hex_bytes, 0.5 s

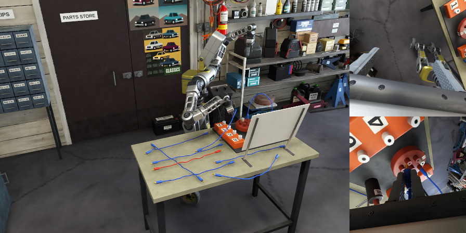R 399 952 1901, 41 82 39, -16 -36 92, 14. L 619 631 2414, 0 100 0, -42 0 -91, 110. Base. Camera 1151, -2 45 89, 100 4 0

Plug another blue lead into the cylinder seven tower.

6F187C9358CB835387FFF800800800800800800000800800800
